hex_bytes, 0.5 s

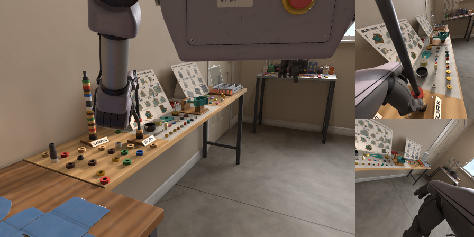R 409 140 934, 0 100 0, 0 0 100, 96, tips 15 -12 123, 26 105 124, 5 106 125, -16 106 122, -40 102 103. L -189 337 1085, 38 93 3, 18 -4 -98, 15, tips 15 -25 124, 22 -65 125, 5 -45 64, -12 -43 56, -28 -40 51. Base. Camera 445, -1 30 95, 100 2 0

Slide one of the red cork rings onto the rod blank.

80080080080080080000080080080080080080080080080080080080080080080076C7EF989800800800FEC7FF85281880D7BD81A8008008147FE80D80E7FD80180E800800800
